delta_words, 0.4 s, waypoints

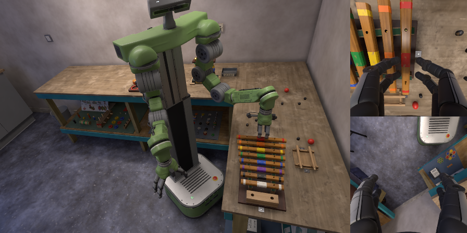R -146 811 540, 0 100 0, 80 0 60, 126, tips 18 -74 147, 18 74 147, -18 74 147, -18 -74 147. L 354 865 837, 1 100 0, 28 0 96, 32, tips 19 23 146, 18 -25 146, -18 -25 147, -18 23 146. Base. Camera 955, -10 62 78, 99 15 0

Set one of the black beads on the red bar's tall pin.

R up 1 away 1 tipaway 0 L right 80 away 70 tipnear 1 ccw 6 tipright 4 close 11t500494499i500508498m500508498r500492498 B500500501
